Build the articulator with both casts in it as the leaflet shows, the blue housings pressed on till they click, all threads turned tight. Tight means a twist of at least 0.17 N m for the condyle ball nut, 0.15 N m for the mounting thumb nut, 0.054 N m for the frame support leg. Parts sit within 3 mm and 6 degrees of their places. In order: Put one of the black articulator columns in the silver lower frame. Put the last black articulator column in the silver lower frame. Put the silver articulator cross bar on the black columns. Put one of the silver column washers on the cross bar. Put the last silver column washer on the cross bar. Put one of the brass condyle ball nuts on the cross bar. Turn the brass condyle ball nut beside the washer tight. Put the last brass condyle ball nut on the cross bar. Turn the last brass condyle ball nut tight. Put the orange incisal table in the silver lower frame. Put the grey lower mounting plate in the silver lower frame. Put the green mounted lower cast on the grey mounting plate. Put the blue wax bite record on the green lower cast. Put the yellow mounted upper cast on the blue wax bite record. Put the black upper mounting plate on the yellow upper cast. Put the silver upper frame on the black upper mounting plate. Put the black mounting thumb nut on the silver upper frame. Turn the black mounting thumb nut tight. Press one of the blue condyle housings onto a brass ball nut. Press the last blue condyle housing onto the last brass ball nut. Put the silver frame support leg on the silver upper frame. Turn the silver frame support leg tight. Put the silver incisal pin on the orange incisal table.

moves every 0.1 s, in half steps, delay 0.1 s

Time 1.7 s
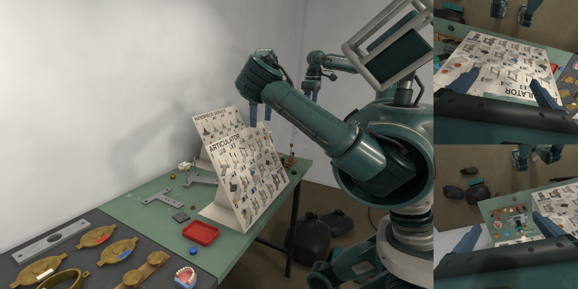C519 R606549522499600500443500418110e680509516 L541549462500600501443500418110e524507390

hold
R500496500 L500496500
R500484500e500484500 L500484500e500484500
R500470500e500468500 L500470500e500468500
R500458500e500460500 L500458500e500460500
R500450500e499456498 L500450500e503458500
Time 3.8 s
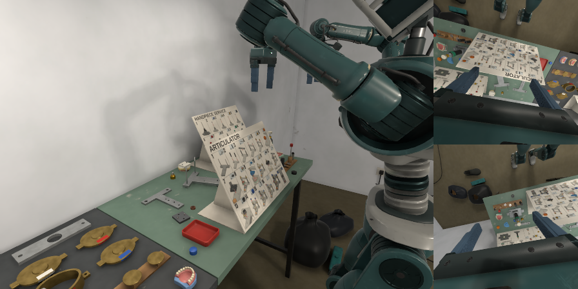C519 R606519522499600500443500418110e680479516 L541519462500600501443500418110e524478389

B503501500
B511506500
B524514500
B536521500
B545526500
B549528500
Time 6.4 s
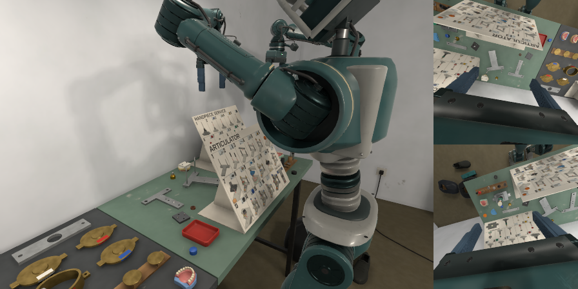C519 R566519527498600500438499422110e640481519 L498519466500600501442500418110e482478394

R520504509497518505500e525514496
R522506508497520505500e526518494
R523506507495520504500e526520494
R523508507494522505500e526522494
R522510505494524505500e527526496
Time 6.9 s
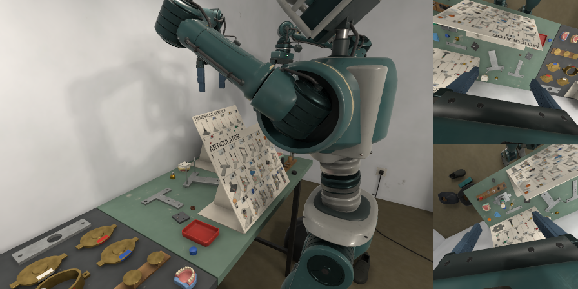C519 R572521529493600497425493435110e647485518 L498519466500600501442500418110e482478394

R521514504491524505500e524530498
R518516503489524506500e524532498
R516516500489524506500e522534498
R513518497488522504500
R509520495488522504500
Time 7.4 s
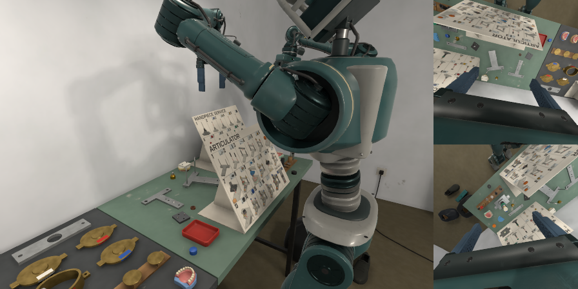C519 R578525530485598490411482457110e655496517 L498519466500600501442500418110e482478394

R504522492488522504500e512540506
R500522490485520504500e504546512
R496522488485518504500e502546512
R490520485487516503500e497542512
R485518481487514500500e491542518
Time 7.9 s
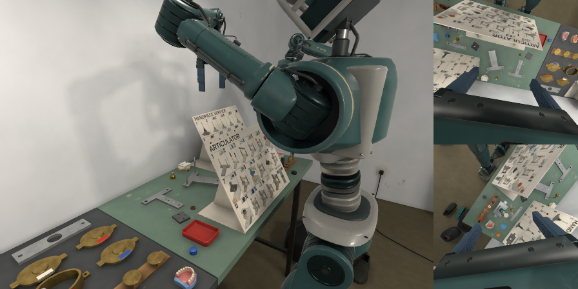C519 R578530528478596481406474477110e657506519 L498519466500600501442500418110e482478394

R482518478487514500500e485534517
R480516478489512499500e484532518
R477512478489510496500e476528522
R476510476491508495500e475520523
R474508474493508495500e472516520
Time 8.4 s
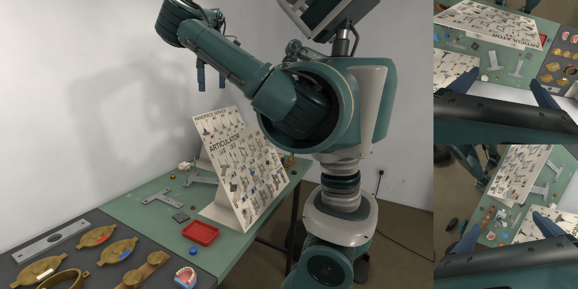C519 R573535522475593473404472492110e653515524 L498519466500600501442500418110e482478394

R474504474495508494500e469512519
R476502473497508493500e468508521
R477502475499506493500e464508519
R480500475502506490500e470492517 Le502500499
R482498478504508489500e470482511
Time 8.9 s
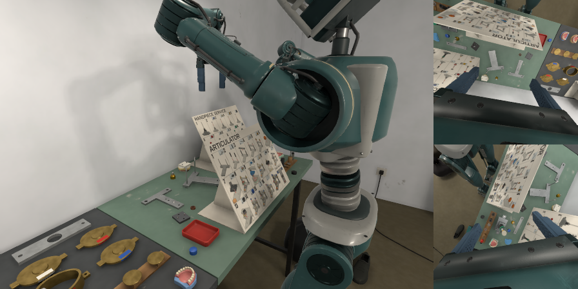C519 R566537514480593471402479500110e643519530 L498519466500600501442500418110e482477394

R483494475506510488500e470472511
R483492475510512487500e469466512
R487492480512512486500e470466511
R492496486510510490500e477472506
R495496491510510490500e483472504
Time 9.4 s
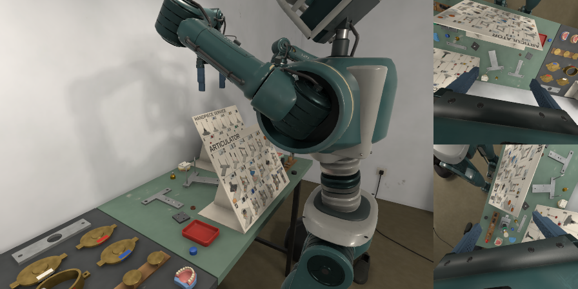C519 R562536509487596477401488507110e637512533 L498519466500600501442500418110e482477394

R499494493511510491500e486472501
R501494494511510491500
R499496496511510491500e489470499
R500496497511512494500
R503494500511512494500e496474495
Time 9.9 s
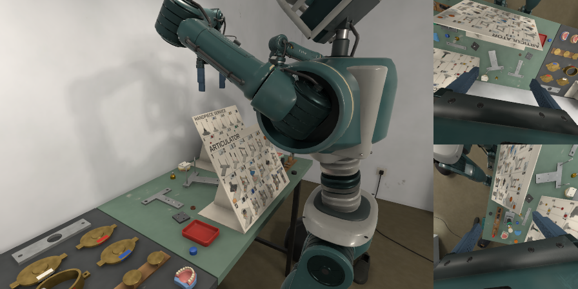C519 R561535507494599487401497516110e632505533 L498519466500600501442500418110e482477394

R504496502511510494500
R504496502509508495500e498476494
R504496502507508497500
R503496500506508498500
R503498500506506498500e501484494
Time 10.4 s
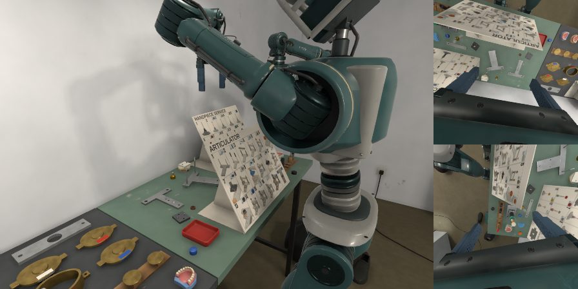C519 R562533508499600496403500526110e631499532 L498519466500600501442500418110e482477394

R503498503504504499500
R501498502503502500500
R501498502502502499500
hold
hold
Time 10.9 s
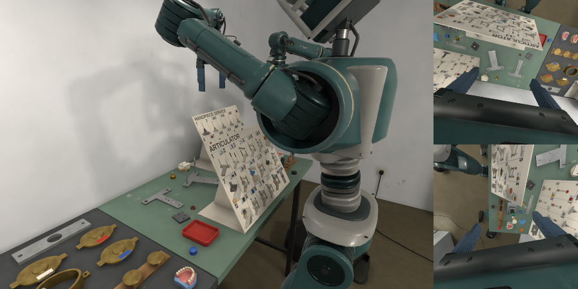C519 R563533508500600500404500529110e631496531 L498519466500600501442500418110e482477394

R505522503500500500460 L506502482
R513546507500500500460 L516506462
R520574512500500500460 L524510440
R525594516500500500460 L530516425499500498500
R527604517500500500460 L531526421
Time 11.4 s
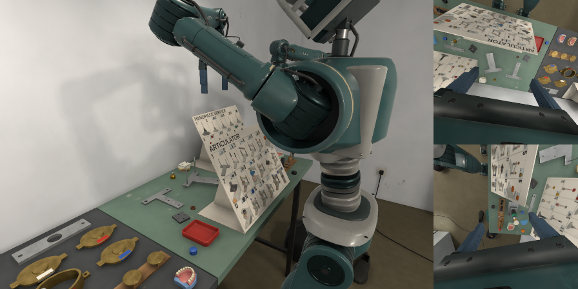C519 R565543510500600500404500529090e635503532 L501521458499600501442500418110e479477387

R524606517500500500460 L529536431
R523610515500498500460 L518538455
R520612512500498500464 L509534480
R517612512 L503520495
R515608509
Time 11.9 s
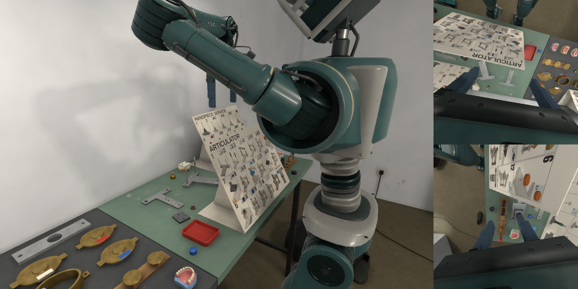C519 R572576514501600500404501529041e646520529 L507530443500600500442500418110e475480375

R509608505
R505600503
R503574503
R501546502
R500524500500500503500e497508500
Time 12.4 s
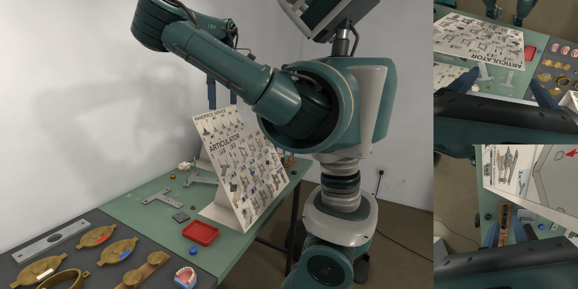C519 R575602515501600500404501529027e643521530 L507530443500600500442500418110e475480375

R500512500e503510497 Le504494499
L500500500
hold
hold
hold
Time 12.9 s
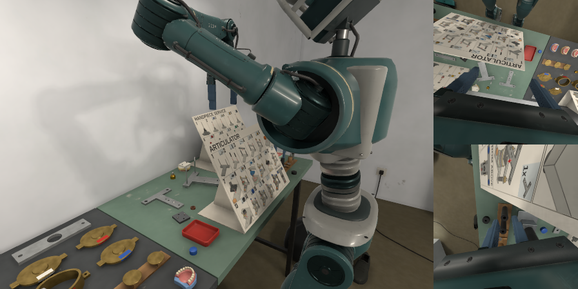C519 R575604515500600500404500529027e643522530 L507531443500600500442500418110e475480375

hold
R502520499
R502538499
R502546499
R502542499
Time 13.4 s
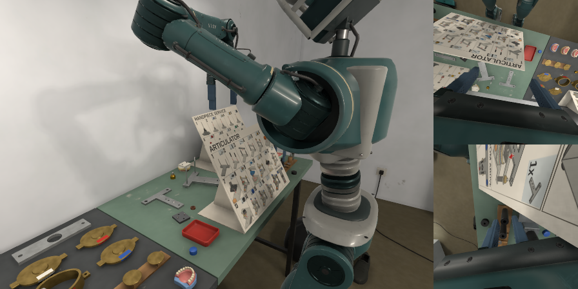C519 R575611515500600500404500529027e640523532 L507530443500600500442500418110e475480375

R503532497499500498500
R502522499e488510502
Re497510500
R500502500
hold
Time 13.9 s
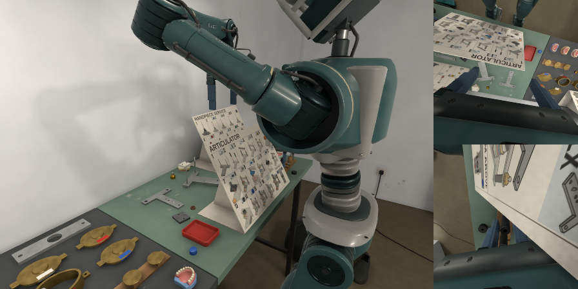C519 R575616515501600500404501529027e638524533 L507531443500600500442500418110e475480375

hold
R500500500500500500497
R500500500500500500496
hold
R500500500500500500497
hold
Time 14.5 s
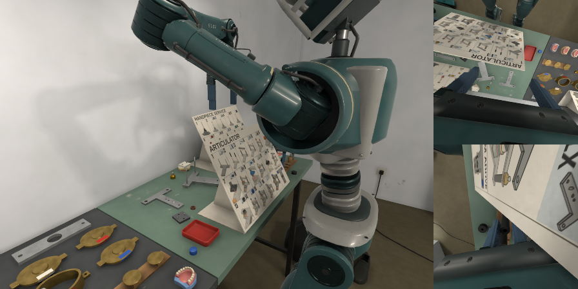C519 R575616515501600500404501529023e638524533 L507530443500600500442500418110e475480375

R500500500500500500497
hold
R500500500500500500497
hold
hold
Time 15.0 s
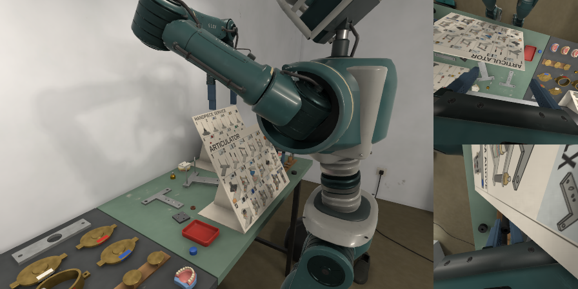C519 R575616515501600500404501529017e638524533 L507530443500600500442500418110e475480375

R500500500500500500496
R500492500500500500509
R500482500
R500478500
R500482500
R500490500
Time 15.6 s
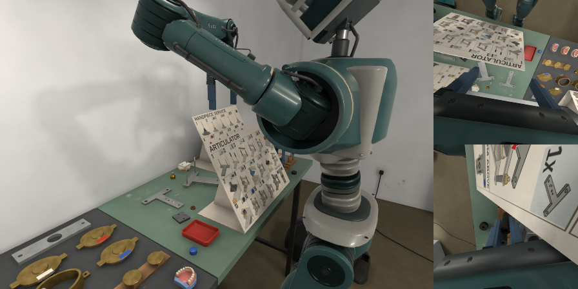C519 R575613515500600500404501529017e640524532 L507530443500600500442500418110e475480375

hold
hold
R500482500500500500490
R500464500
R500450500
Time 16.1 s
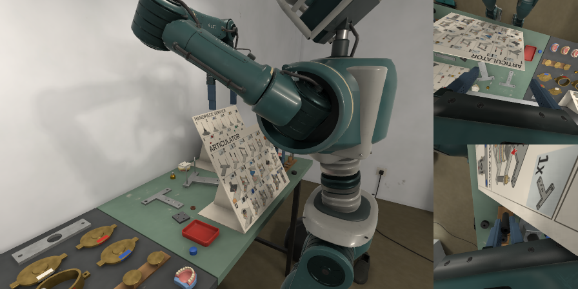C519 R575609515500600500404500529016e642523531 L507530443500600500442500418110e475480375

R500438500
R500416500
R500396500
R500388500502500499500
R500384500
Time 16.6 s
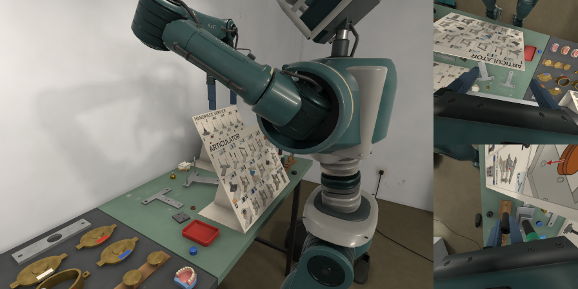C519 R575589515500600500404500529016e648522527 L507530443500600500442500418110e475480375

R496384498
R486388496499496498500
R458398490499488498500
R429416482499480498500e407448541
R407438474500474500500
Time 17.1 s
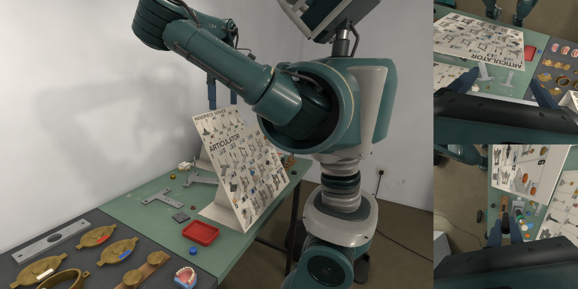C519 R571558514500600500403500525016e642517530 L507530443500600500442500418110e475480375

R395454471500470500500
R388472469500468500500
R387484468500468500500e379460505
R384494467500466503500
R385500469500466503500
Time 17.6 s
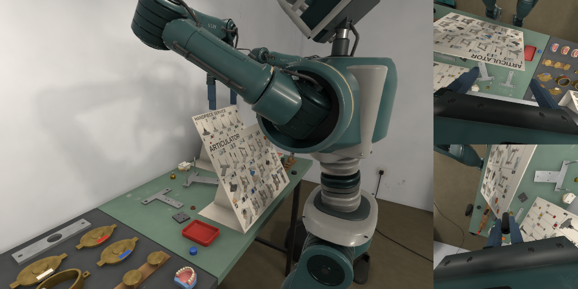C519 R540546506501600500400501493016e602502537 L507531443500600500442500418110e475480375

R385508469498466501500
R384514467498466501500
R385520469501468502500
R388526469501468502500e401504456
R391534470500468503500e407510451
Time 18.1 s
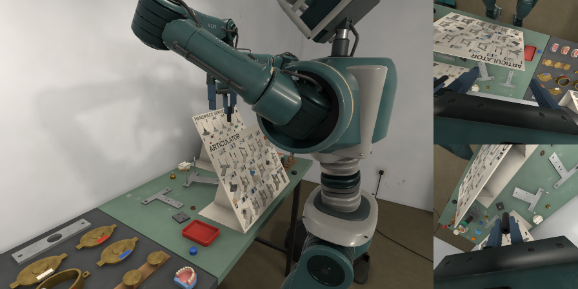C519 R511549498501600500406501465016e577501531 L507530443500600500442500418110e475480375

R392540471500468503500
R393548473498470501500
R398556475498470501500
R407568477501472502500
R418580478501476502500
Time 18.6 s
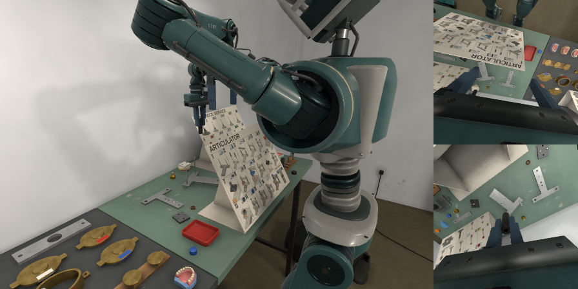C519 R481560490501600499421500439016e551507515 L507530443500600500442500418110e475480375

R443594487501484502500
R468600495500492503500
R487582500500496503500
R497552503
R498528501
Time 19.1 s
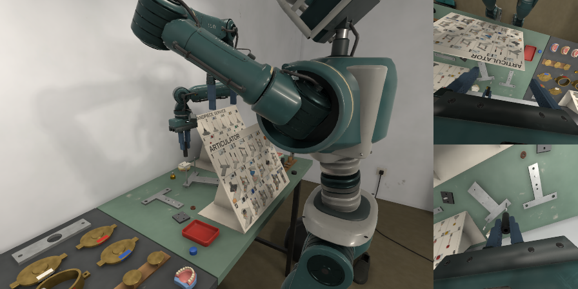C519 R468584487501600500430500429016e541521502 L507531443500600500442500418110e475480375

R498514501
hold
R501502502
hold
hold
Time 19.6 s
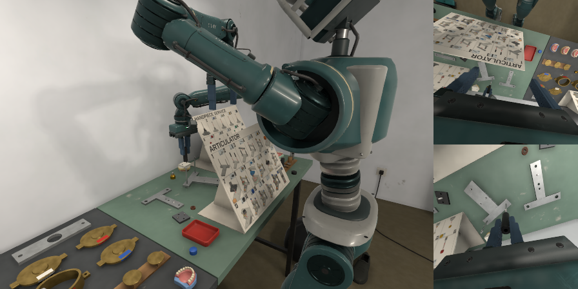C519 R468588487500600500430500429016e540523502 L507530443500600500442500418110e475480375

hold
R500514500501500502500
R500528500
R500526500
R500518500
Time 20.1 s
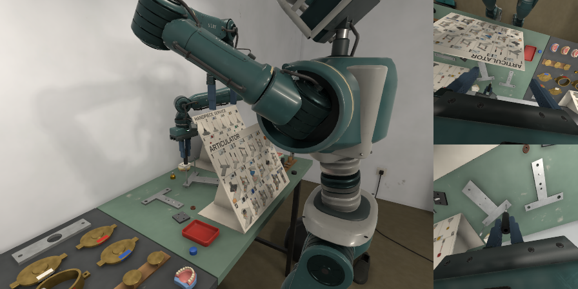C519 R468592487500600500430500429016e541525502 L507530443500600500442500418110e475480375

R500518500
R500518500
R500510500498500501500
hold
hold
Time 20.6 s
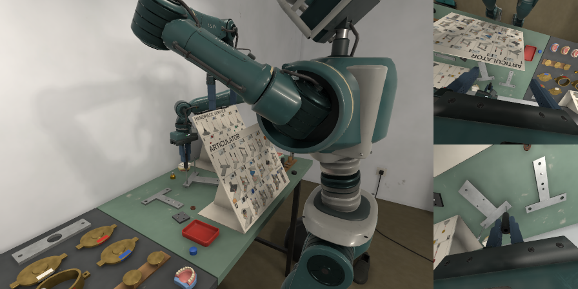C519 R468596487499600500430499429016e541527502 L507530443500600500442500418110e475480375

hold
R500522500
R500546500
R499554498
R499550498
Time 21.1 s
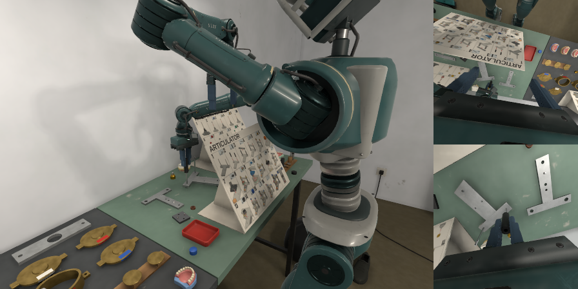C519 R468604487499600500430499429016e540531500 L507530443500600500442500418110e475480375

R500552500
R500550500
R499536498
R499520498
hold
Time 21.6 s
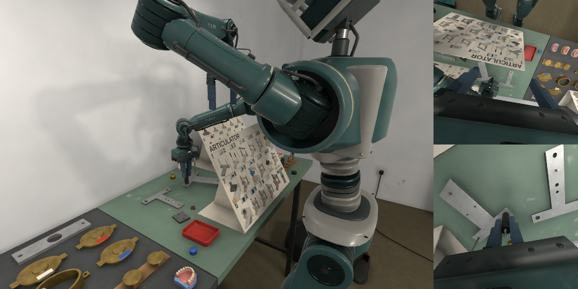C519 R468614487499600500430499429016e539537496 L507530443500600500442500418110e475480375

hold
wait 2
R500500500500500500512
hold
hold
R500500500
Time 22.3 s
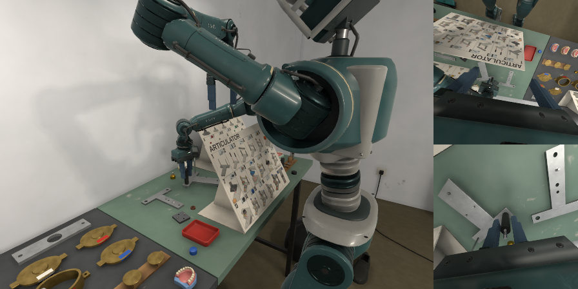C519 R468614487499600500430499429028e539537496 L507531443500600500442500418110e475480375

hold
hold
R500480500
R500458500
R500446500
R503442503
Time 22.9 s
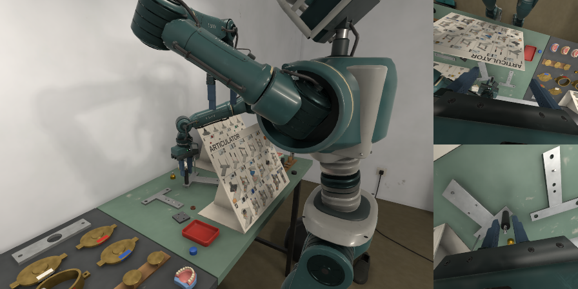C519 R468610487499600500430499429028e540535498 L507530443500600500442500418110e475480375

R513434516500504500500
R528430531501508502500
R550434550503516500500
R570440565503520500500
R581446569501524502500
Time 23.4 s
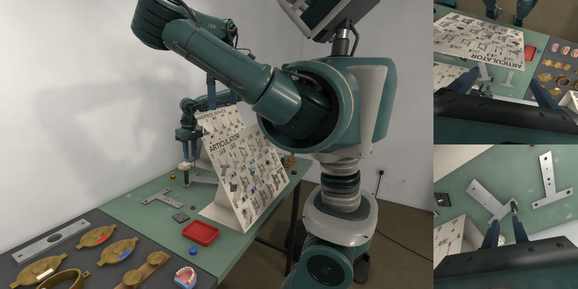C519 R474592493498600501425499433028e547524510 L507530443500600500442500418110e475480375

R587450566500526500500e582462573
R591456563502526499500e587464564
R596460559503526500500e595470557
R598464555503526500500e598476549
R603468551503526500500e602480541
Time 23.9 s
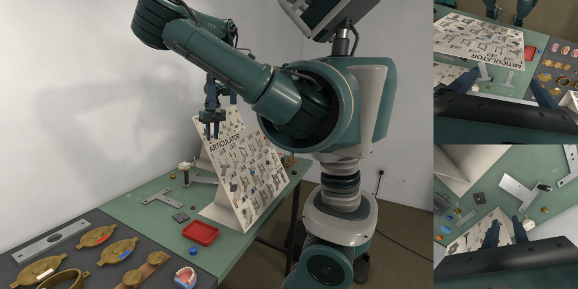C519 R501577512497600504411499455028e577513533 L507531443500600500442500418110e475480375

R606472546503528500500
R611474542503528497500
R613478535503528497500
R613484529503528500500
R617490524503530500500
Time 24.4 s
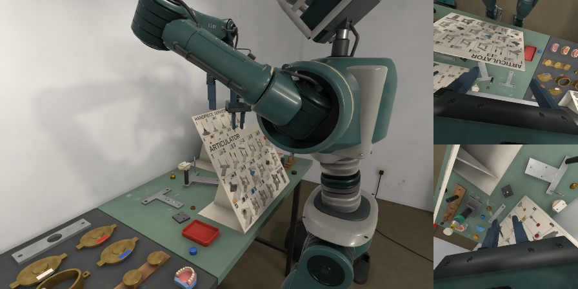C519 R528570522497600507403499477028e601511538 L507530443500600500442500418110e475480375

R620496519503530497500
R619504514503528497500
R619514507503526497500
R615530500503526497500
R607550493502524499500
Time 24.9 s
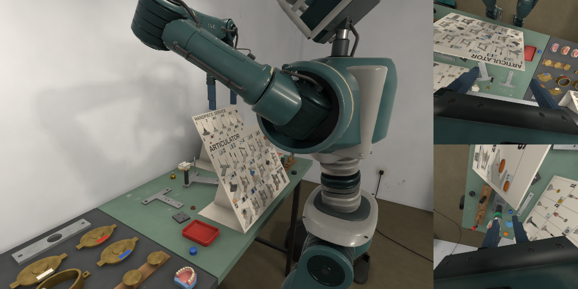C519 R564571525500599511400499506028e641518531 L507530443500600500442500418110e475480375

R583574492500518497500
R557594491500512497500
R529604495502506499500
R509604498
R500582500
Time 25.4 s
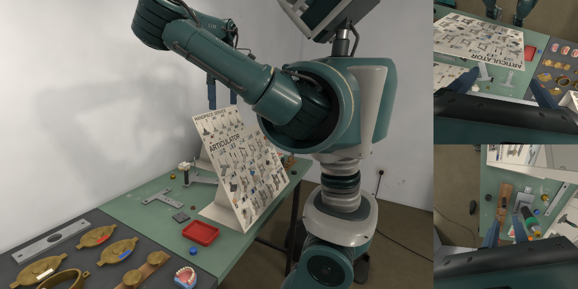C519 R581591523502599512402500519028e652522524 L507530443500600500442500418110e475480375

R498552501
R500526500
R502510499
R500504500
hold
